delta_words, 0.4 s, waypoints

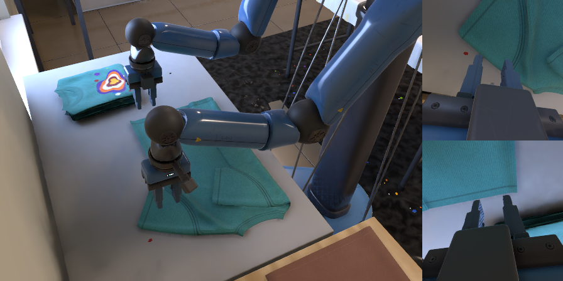R -192 751 909, -5 100 -2, -90 -6 -42, 33. L -100 742 555, -5 100 -2, 90 6 42, 32. Base. Camera 832, 0 71 71, 100 0 0

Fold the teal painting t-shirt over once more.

R left 28 down 13 near 14 tipaway 1 tipright 3 L left 43 down 12 near 8 tipaway 1 tipright 3 B500500500
